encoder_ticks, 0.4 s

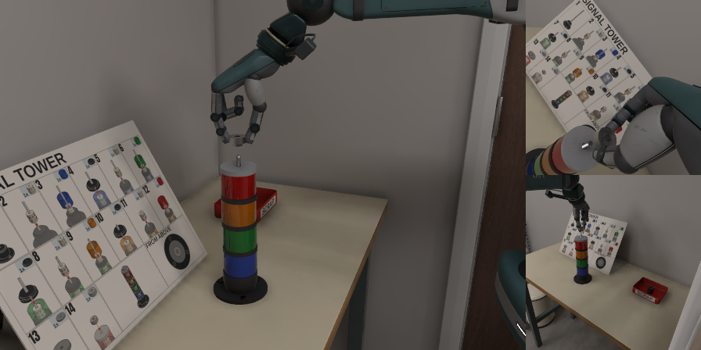R joints -2 8 85 50 0, 616 39 282, 0 0 -100, 100 4 0, 11, tips 15 28 124, 15 64 126, 6 45 63. Torso joints 480. Camera 483 840 506, 11 -93 -34, -99 -11 0
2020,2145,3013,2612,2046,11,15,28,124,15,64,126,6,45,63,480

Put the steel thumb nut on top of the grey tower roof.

2014,2141,3039,2592,2046,0,16,40,121,17,52,122,6,45,63,480
